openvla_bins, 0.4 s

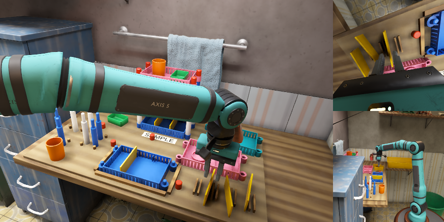R 137 190 657, -4 88 48, -91 -23 34, 24. Camera 563, 5 -88 -48

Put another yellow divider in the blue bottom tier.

127 136 133 128 128 128 55
